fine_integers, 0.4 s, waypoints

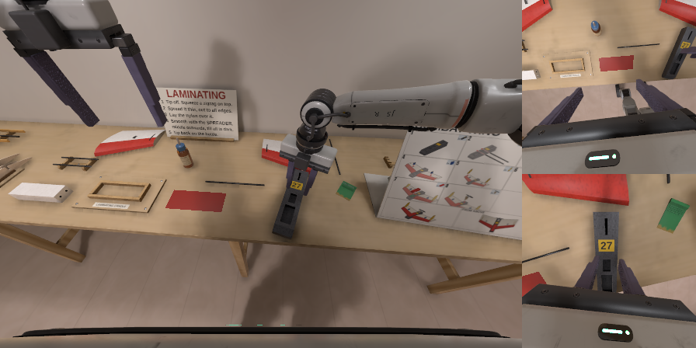R 476 -114 73, 0 0 -100, -49 -87 0, 46. L 455 267 323, 0 0 -100, -1 -100 0, 128. Base. Head 0 49. Camera 148 0 506, 66 0 -75, 0 -100 0
47582,-11429,7269,-30390,7867,23,4568,45476,26737,32270,31368,-112,26,12800,0,0,0,9,8490

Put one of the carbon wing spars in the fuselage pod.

50474,-14850,6967,-27642,14947,3,2865,45520,26710,32258,31371,-112,19,12800,-9,-2,1,-14,8481
